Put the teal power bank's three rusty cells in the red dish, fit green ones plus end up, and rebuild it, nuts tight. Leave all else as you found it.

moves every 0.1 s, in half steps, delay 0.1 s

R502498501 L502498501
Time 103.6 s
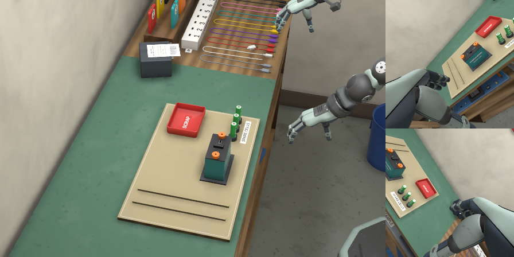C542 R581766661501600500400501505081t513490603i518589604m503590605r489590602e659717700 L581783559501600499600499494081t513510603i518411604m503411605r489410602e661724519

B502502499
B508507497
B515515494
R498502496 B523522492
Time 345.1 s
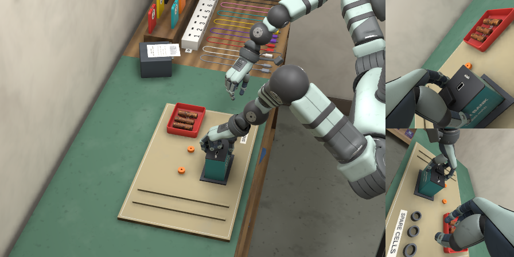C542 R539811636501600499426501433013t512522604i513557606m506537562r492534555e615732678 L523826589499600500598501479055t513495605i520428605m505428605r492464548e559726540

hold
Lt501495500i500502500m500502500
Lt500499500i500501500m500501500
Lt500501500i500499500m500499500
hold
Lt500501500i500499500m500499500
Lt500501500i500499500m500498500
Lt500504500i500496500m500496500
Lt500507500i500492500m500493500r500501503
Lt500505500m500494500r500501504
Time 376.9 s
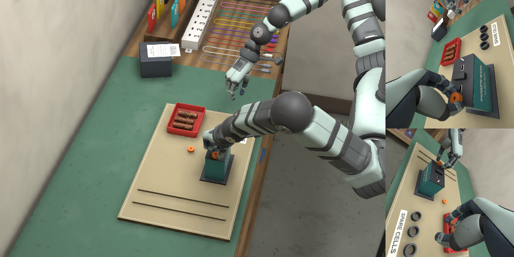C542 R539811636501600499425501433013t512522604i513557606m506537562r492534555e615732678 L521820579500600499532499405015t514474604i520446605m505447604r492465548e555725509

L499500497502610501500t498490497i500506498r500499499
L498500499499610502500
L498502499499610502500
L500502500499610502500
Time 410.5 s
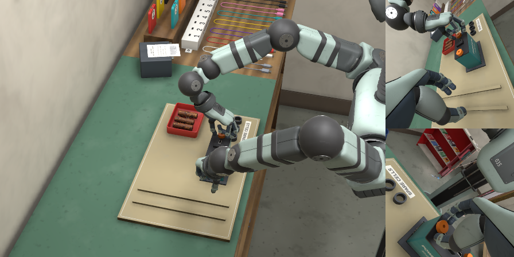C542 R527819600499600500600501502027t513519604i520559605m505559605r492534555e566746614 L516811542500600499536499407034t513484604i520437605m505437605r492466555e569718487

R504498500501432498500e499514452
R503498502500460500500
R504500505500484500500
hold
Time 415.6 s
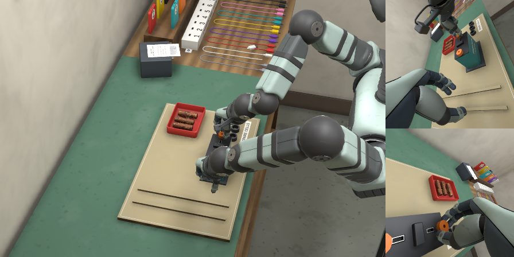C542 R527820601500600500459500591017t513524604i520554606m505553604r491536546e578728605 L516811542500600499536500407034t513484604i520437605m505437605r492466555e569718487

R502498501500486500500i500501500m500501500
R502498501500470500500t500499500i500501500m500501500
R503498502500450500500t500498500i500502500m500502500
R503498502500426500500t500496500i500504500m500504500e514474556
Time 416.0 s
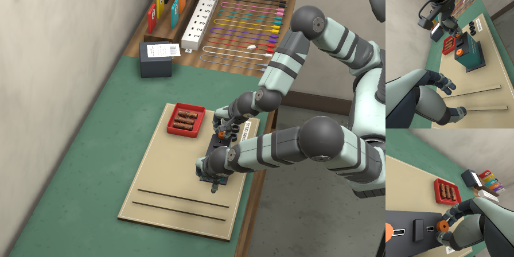C542 R527820600500600500440500580020t513523604i520556606m505555605r491536546e580724609 L516811542500600499536500407034t513484604i520437605m505437605r492466555e569718487

R501498503500406500500t500497500
R501500503499398502500i500503500r500499502
R501498503499396502500m500502500r500499504
R501498503502398501500r500499504
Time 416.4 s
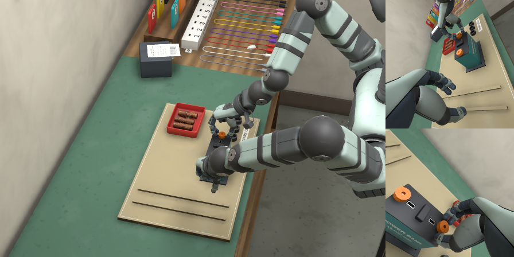C542 R527820601501600499402501519026t513520604i520560606m506559605r491535548e584720629 L517811542500600499536500407034t513484604i520437605m505437605r492466555e569718487

R501498503502400501500t500499501m500501501r501499505
R502500501502398501500r501499505
R502500501502396501500t500499500e509542591
R500500500500396500500
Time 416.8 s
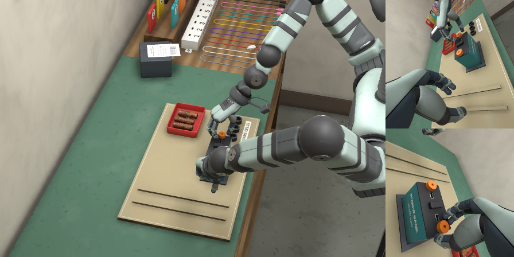C542 R527820600500600500415500447028t512519605i520560606m506560606r492534554e588725651 L517811542500600499536499407034t513484604i520437605m505437605r492466555e569718487

R500500500500394500500r500500501
R500498500502394501500
R501498498502394501500
R504500498500394500500
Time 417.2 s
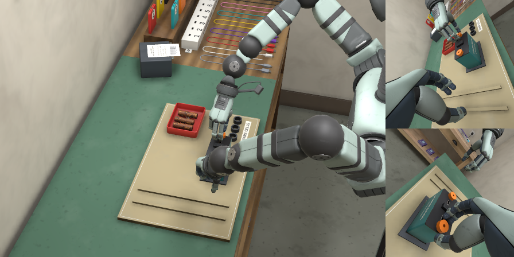C542 R526819601500600500478500403028t512519604i520560606m506560606r492534555e583732652 L517811542500600499536499407034t513484604i520437605m505437605r492466555e569718487

R504500498500396500500
R504498500502396501500
R504498500503396499500
R506500499503396499500
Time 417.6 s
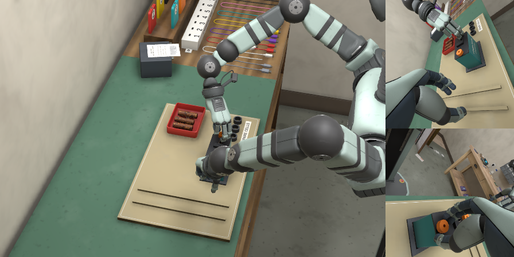C542 R526819601499600500553500415028t512519604i520560606m506560606r492534555e573738639 L516811542500600499536499407034t513484604i520437605m505437605r492466555e569718487

R506500499500396500500
R506498499500396500500
R504498500502396501500
R504498500502396501500
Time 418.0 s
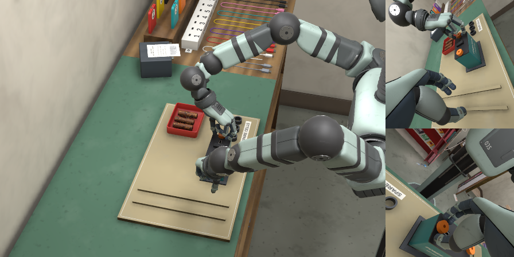C542 R527820600499600499597500477028t512519604i520560606m506560606r492534555e567745622 L516811542500600499536499407034t513484604i520437605m505437605r492466555e569718487

R506498502503398499500
R506500502503414499500
R504498500500436500500
R503498502500464500500e499510478
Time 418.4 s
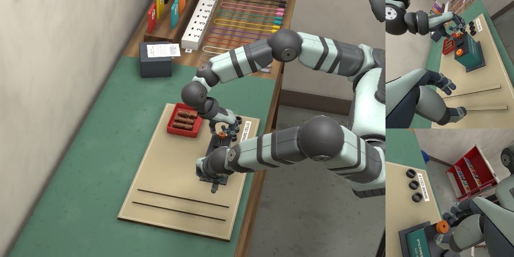C542 R527819600500600500592500540028t512519604i520560606m506560606r492534555e567746608 L517811542500600500536500407034t513484604i520437605m505437605r492466555e569718487

hold
hold
hold
hold
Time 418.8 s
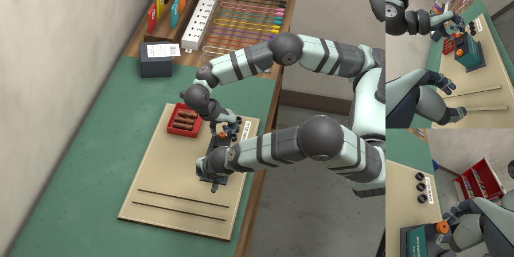C542 R527819600500600500590500544028t512519604i520560606m506560606r492534555e567747607 L516811542500600499536499407034t513484604i520437605m505437605r492466555e569718487

hold
R504500500
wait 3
Rt500502501i499495500m500496500
Rt500504501i499493500m500494500
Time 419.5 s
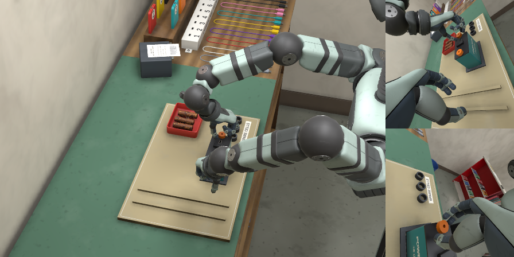C542 R527820600500600500590500544028t512519604i520560606m506559606r492534555e567747607 L516811542500600499536499407034t513484604i520437605m505437605r492466555e569718487

Rt500505500i500493500m500494500
Rt500506500m500495500
Rt500504499i500497499m500499499
Rt501507498i499495498m500498498r500500499
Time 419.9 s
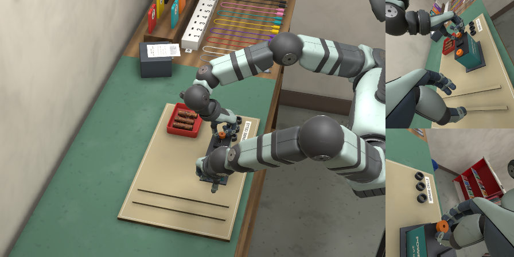C542 R527820600500600500590500544017t513524605i520554606m506553605r492534555e567747607 L517811542500600499536499407034t513484604i520437605m505437605r492466555e569718487

R503500502t501508497i499495498m500497498r500500497
hold
R504498500499510502500t501509498i499493498m499496499
R504498500499532502500r500500498
R503500502500560500500r500500498
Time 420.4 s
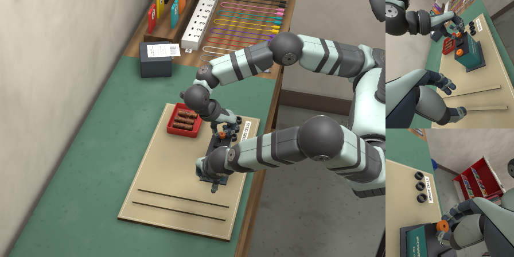C542 R527820600499600500594500534015t513525604i520553605m505552605r492534552e566746609 L516811542500600499536500407034t513484604i520437605m505437605r492466555e569718487

R503500502498584499500t501510497r500500498
R503500502498600499500r500500498
R503500502498606499500r500500498
R503498502500606500500
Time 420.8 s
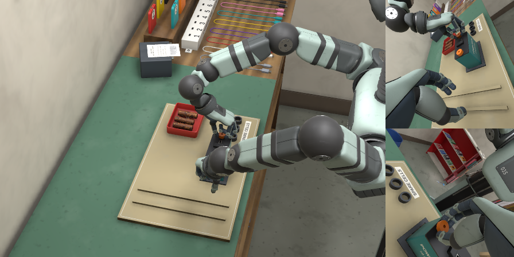C542 R527820600500600500597500475015t511525604i520553605m505552605r492534550e567745625 L516811542500600499536499407034t513484604i520437605m505437605r492466555e569718487

R503498502499604502500t503512497i499493498m500496499r500501498
R503500502499604502500t503513496
R503500502497604501500
R503500502498604499500i498493498r499501499
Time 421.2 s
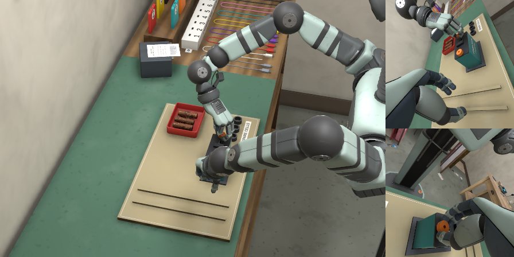C542 R527820600500600500551500414014t511525604i521552605m505552605r492535547e574736640 L517811542500600499536500407034t513484604i520437605m505437605r492466555e569718487

R503500502498606499500e547470560
R503500502500606500500
R503498502499604502500
R503500502499604502500
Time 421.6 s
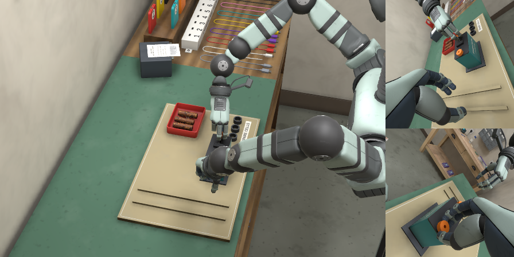C542 R527820600500600500475500403014t511525604i520553605m505552605r491536547e584729651 L517811542500600499536499407034t513484604i520437605m505437605r492466555e569718487

R504500500500606500500
R504500500500606500500t504512497m500495498r500501500
R504500500500604500500e498470447
R504500500500604500500
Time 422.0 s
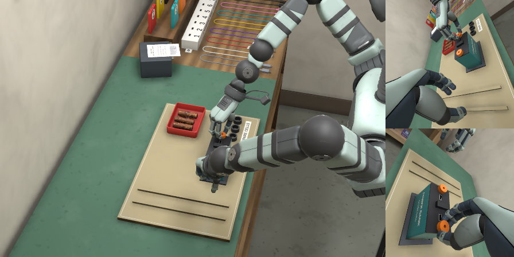C542 R527820601500600500414500449014t511526604i520553606m505552605r491536547e588722645 L517811542500600499536499407034t513484604i520437605m505437605r492466555e569718487

R504500500500602500500
R506500499500602500500
R506500499500604500500
R504500498500606500500
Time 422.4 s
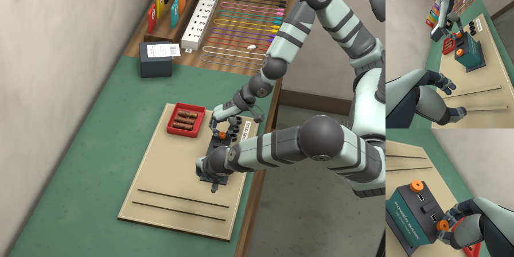C542 R527820601500600500403500523014t512526604i520554606m505552605r491536547e585718621 L516811542500600499536499407034t513484604i520437605m505437605r492466555e569718487

R503500499500606500500
R504500500500598500500e467546436
R504500500500580500500t502510497m501496498
R504500500498556499500
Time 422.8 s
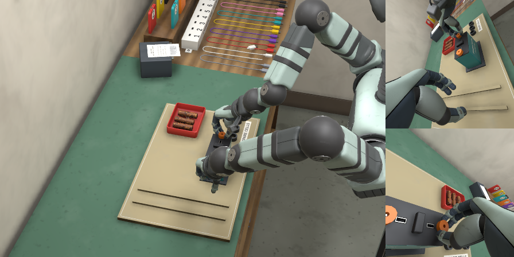C542 R527820601500600500443500582014t513526604i520554606m505552605r491536547e579726607 L517811542500600499536500407034t513484604i520437605m505437605r492466555e569719487

R504500500500528500500
Rt502508498i498492498m500497499
Rt502509498
Rt502510497m499496498
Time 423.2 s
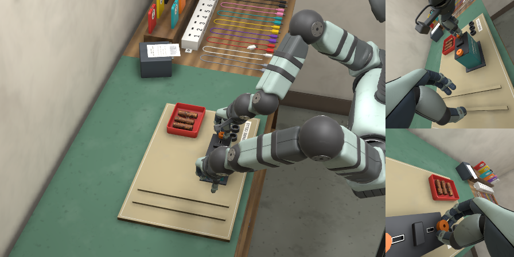C542 R528820601500600500460500592015t513525604i520554606m506552605r491536547e578728604 L517811542500600499536499407034t513484604i520437605m505437605r492466555e569718487

Rt501506498i499495498m500497499
R504498500500498500500t500501500i500499500m500499500
R504498500500496500500t500499500i501500500m501501500
R503498502500492500500i500501500m500501500
R502498501500482500500t500499500m500501500
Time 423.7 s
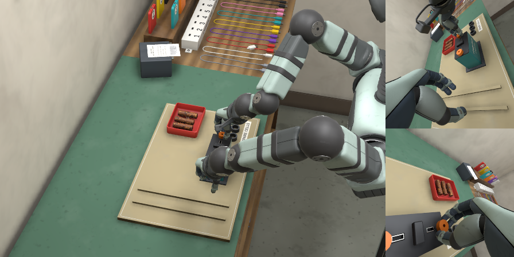C542 R528820601500600500458500591018t513524604i521555606m506553605r491536547e578727605 L516811542500600499536499407034t513484604i520437605m505437605r492466555e569718487

R502498501500466500500t500499500i499501500m500501500e503488528
R502498501500444500500t500496500i500504500m500505500
R501498503500418500500i500505499m500507500r500498503
R502498504500402500500t500496500i500503499r500499504
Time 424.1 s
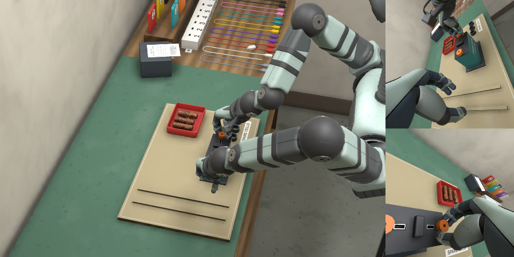C542 R527820600500600500431500572023t513522604i520558606m506556605r491536547e581722613 L516811542500600499536500407034t513484604i520437605m505437605r492466555e569718487

R503498502500398500500m500502500r500499504
R502500501499398502500r500499505
R501500503501398503500
R500500504502400501500r501499504
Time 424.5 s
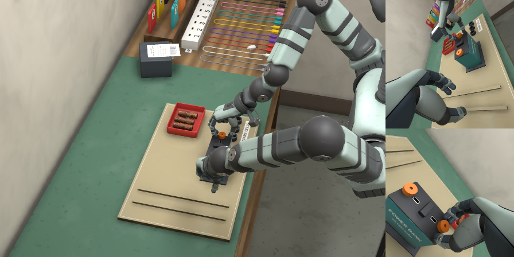C542 R528820600500600500400500505028t513519604i520560605m506560605r491534553e586720636 L517811542500600499536500407034t513484604i520437605m505437605r492466555e569719487

R501498503501398498500
R502498501500396500500e507542582
R500498500502394501500
R500500500502394501500
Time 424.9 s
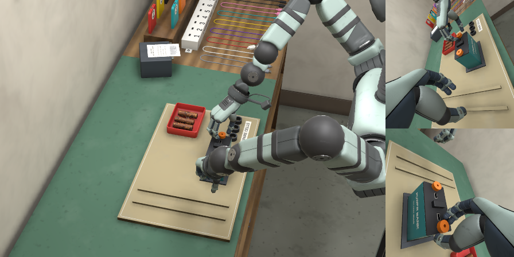C542 R527820601500600500424500435028t513519604i520560605m506560605r492534555e588727653 L517811542500600499536499407034t513484604i520437605m505437605r492466555e569718487

R501500498500394500500
R502500497500394500500
R503500499502394501500
R503500499502396501500
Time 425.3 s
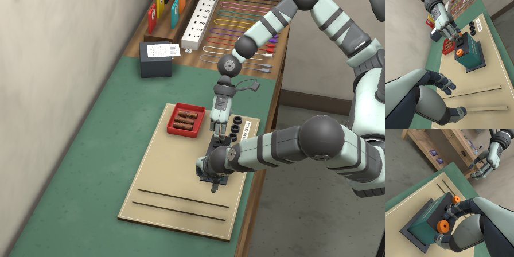C542 R527820600500600500493500400028t513519604i520560605m506560605r492534555e580733649 L516811542500600499536499407034t513484604i520437605m505437605r492466555e569718487

R506498499500396500500
R506498499501396498500
R506498499503396499500
R506500499502396501500
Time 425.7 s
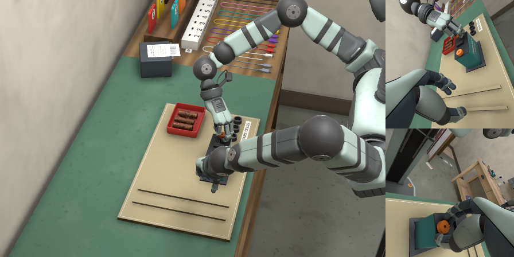C542 R527820600500600500565500424028t513519604i520560605m506560605r492534555e570740634 L516811542500600499536499407034t513484604i520437605m505437605r492466555e569718487

R506500499500396500500
R504498500503396499500
R506498502502396501500e492514415
R506498502500402500500
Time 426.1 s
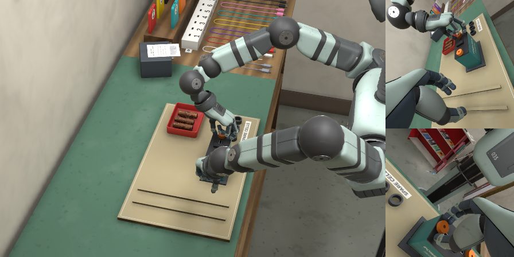C542 R527820600500600500600500492028t513519604i520560605m506560605r492534555e566745616 L516811542500600499536499407034t513484604i520437605m505437605r492466555e569718487

R504498500500422500500e501510442
R503498502502444501500e498518466
R504500505502472501500
R502500504500492500500
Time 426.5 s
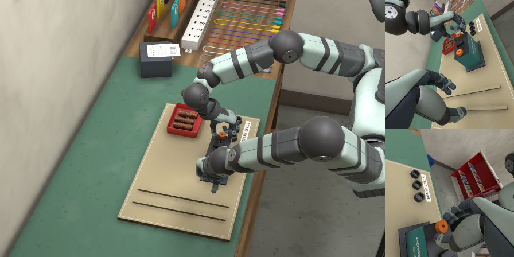C542 R527820600500600500590500544028t513519604i520560605m506560605r492534555e567747607 L517811542500600500536500407034t513484604i520437605m505437605r492466555e569718487

hold
hold
Rt500502500i500498500m500498500
Rt500504500i500496500m500495500
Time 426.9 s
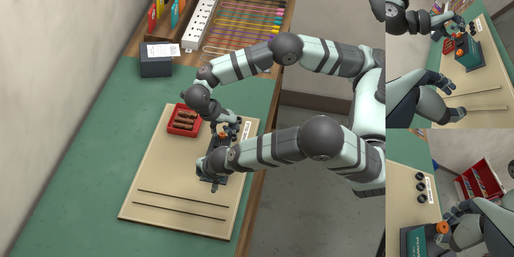C542 R527820600500600500590500544028t513519604i520560605m506560605r492534555e567747607 L517811542500600499536499407034t513484604i520437605m505437605r492466555e569718487

Rt500504500i500496500
Rt500504500i500496500m500495500
Rt500504500i500496500m500496500
Rt500501500i500496500
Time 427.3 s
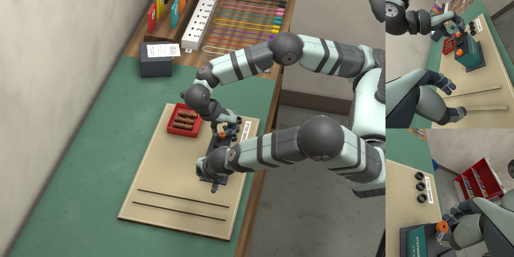C542 R527820600500600500590500544018t513523604i520555605m506554605r492534555e567747607 L516811542500600499536499407034t513484604i520437605m505437605r492466555e569718487

Rt500503499i500499499m500499499
Rt500508498i499498499m499497498r500500498
Rt501512497i499496499m499496498
Ri499496499r500500497
R504498500500506500500t501512497i499494499m500495499
R506500502500528500500r500500498
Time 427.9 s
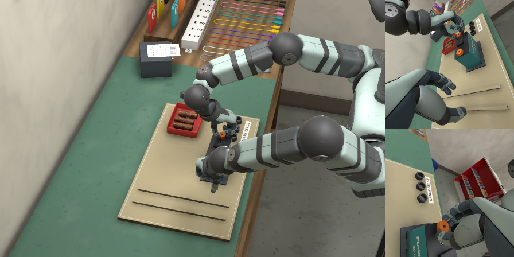C542 R527820600500600500590500544015t513525604i520554605m505552604r492534553e567747607 L516811542500600499536499407034t513484604i520437605m505437605r492466555e569718487

R503500502500554500500m500494498r500500498
R503500502498580499500r500500498
R503500502497596501500m500495498r500500498
R503500502499604502500
